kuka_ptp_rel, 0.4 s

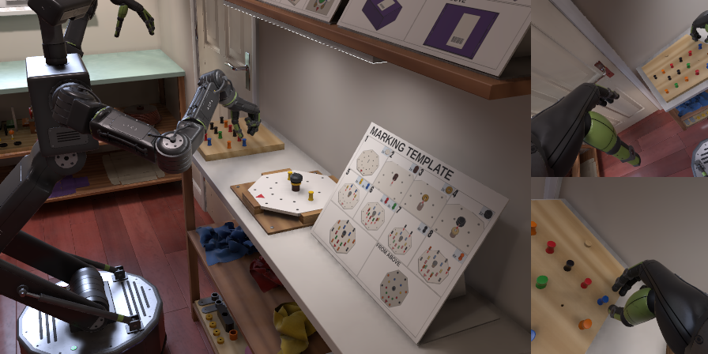R joints 66 46 -51 107 54 -81 35, 549 -193 72, 8 1 -100, 97 24 8, 22, tips 15 28 125, 24 65 126, 7 65 125, -10 40 66, -22 39 59. L joints 147 50 -79 119 114 -106 73, 288 176 343, 0 0 -100, -100 0 0, 96, tips 15 12 123, 21 -106 124, 4 -106 125, -13 -107 122, -28 -104 102. Torso joints 326. Base. Camera -25 -1737 685, 35 84 -42, 92 -38 0

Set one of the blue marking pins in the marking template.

R: PTP_REL {A1 -0.91, A2 -0.96, A3 -0.53, A4 0.33, A5 -1.13, A6 0.69, A7 0.87}
L: PTP_REL {A1 0.00, A2 0.02, A3 0.00, A4 -0.04, A5 -0.01, A6 -0.02, A7 -0.05}
